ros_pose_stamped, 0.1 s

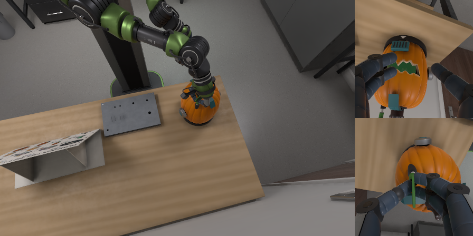R 529 308 270, -7 0 -100, -93 -35 7, 0, tips 0 -8 143, 12 7 145, -12 5 146. L 271 330 192, 49 12 -86, -25 97 0, 48, tips 0 34 146, 12 -32 146, -12 -32 147. Base. Camera 841 142 959, -35 9 -93, 23 97 1
right_pose: {position: {x: 0.5290, y: 0.3079, z: 0.2700}, orientation: {x: 0.821, y: -0.570, z: -0.030, w: 0.021}}
right_gripper: {position: 0.0000}
right_thumb: {thumb_x: 0.0000, thumb_y: -0.0078, thumb_z: 0.1434}
right_index: {index_x: 0.0115, index_y: 0.0065, index_z: 0.1445}
right_middle: {middle_x: -0.0115, middle_y: 0.0052, middle_z: 0.1457}
left_pose: {position: {x: 0.2710, y: 0.3305, z: 0.1918}, orientation: {x: -0.120, y: 0.958, z: 0.031, w: 0.260}}
left_gripper: {position: 0.0483}
left_thumb: {thumb_x: 0.0000, thumb_y: 0.0335, thumb_z: 0.1456}
left_index: {index_x: 0.0115, index_y: -0.0320, index_z: 0.1464}
left_middle: {middle_x: -0.0115, middle_y: -0.0318, middle_z: 0.1466}
base: {forward: 0.0000, left: 0.0000, turn_left: 0.000}

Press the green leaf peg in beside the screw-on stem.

right_pose: {position: {x: 0.5273, y: 0.3054, z: 0.2630}, orientation: {x: 0.821, y: -0.570, z: -0.031, w: 0.024}}
right_gripper: {position: 0.0004}
right_thumb: {thumb_x: 0.0000, thumb_y: 0.0136, thumb_z: 0.1315}
right_index: {index_x: 0.0115, index_y: -0.0099, index_z: 0.1369}
right_middle: {middle_x: -0.0115, middle_y: -0.0146, middle_z: 0.1351}
left_pose: {position: {x: 0.2714, y: 0.3307, z: 0.1918}, orientation: {x: -0.120, y: 0.958, z: 0.031, w: 0.260}}
left_gripper: {position: 0.0487}
left_thumb: {thumb_x: 0.0000, thumb_y: 0.0333, thumb_z: 0.1456}
left_index: {index_x: 0.0115, index_y: -0.0320, index_z: 0.1465}
left_middle: {middle_x: -0.0115, middle_y: -0.0316, middle_z: 0.1467}
